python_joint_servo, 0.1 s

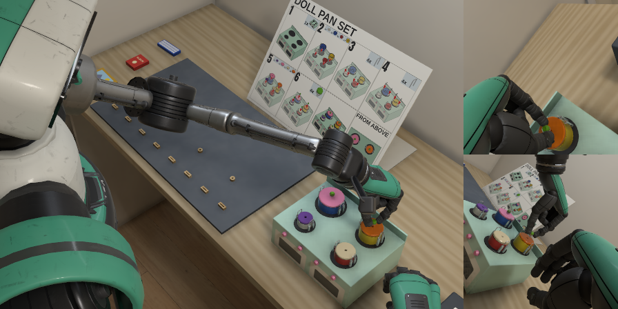R joints 23 22 -1 83 84 -74 -70, 538 -172 136, 21 46 -86, 36 79 50, 12, tips 15 33 124, 21 60 125, 4 61 125, -12 61 122, -28 63 109. L joints 57 11 -60 77 21 -75 52, 595 -14 137, 1 -1 -100, -100 5 -1, 0, tips 15 -35 125, 16 -57 125, 7 -44 69, -10 -41 61, -21 -41 55. Torso joints 291. Base. Camera 99 -584 1029, 24 66 -71, 94 -34 0
right.servo_j([0.404, 0.384, -0.025, 1.444, 1.461, -1.292, -1.220])
right.gripper.move(0.012)
right.move_thumb(0.015, 0.033, 0.124)
right.move_index(0.021, 0.060, 0.125)
right.move_middle(0.004, 0.061, 0.125)
right.move_ring(-0.012, 0.061, 0.122)
right.move_little(-0.028, 0.063, 0.109)
left.servo_j([1.001, 0.199, -1.049, 1.350, 0.365, -1.303, 0.906])
left.gripper.move(0.000)
left.move_thumb(0.015, -0.035, 0.125)
left.move_index(0.016, -0.057, 0.125)
left.move_middle(0.007, -0.044, 0.069)
left.move_ring(-0.010, -0.041, 0.061)
left.move_little(-0.021, -0.041, 0.055)
torso.move(0.291)
base.move(0.000, 0.000, 0.000)

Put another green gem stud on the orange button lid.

right.move_ring(-0.013, 0.061, 0.122)
left.servo_j([1.000, 0.203, -1.047, 1.348, 0.366, -1.299, 0.904])
left.move_thumb(0.016, -0.040, 0.123)
left.move_index(0.017, -0.052, 0.125)
